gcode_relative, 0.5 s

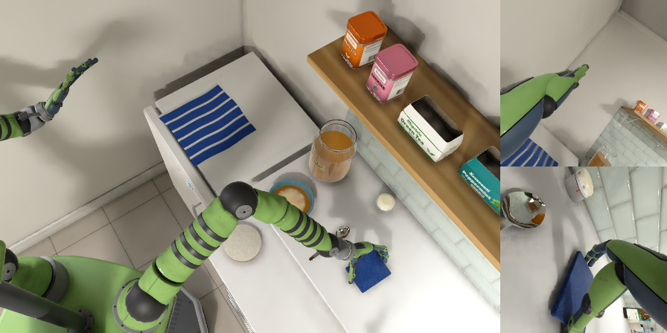R 347 -886 129, -37 -43 -82, 70 -71 6, 118, tips 15 -30 140, 22 111 143, 6 109 144. L 594 81 520, 4 -100 -4, -91 -2 -41, 32, tips 67 -120 85, 27 -162 112, 4 -172 120. Camera -97 -590 1668, 44 11 -89, 21 -98 -2

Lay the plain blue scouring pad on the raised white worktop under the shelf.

T1 G91 G1 X1.0 Y-2.1 Z2.8 A0.0 B0.2 C-0.1 S118.1
T1 M100 (thumb) -0.9 -2.5 -1.5
T1 M100 (index) -0.7 2.8 -0.4
T2 G91 G1 X-2.0 Y-31.6 Z-7.9 A-1.3 B2.4 C-1.3 S31.1
T2 M100 (thumb) -2.2 -1.0 -0.6
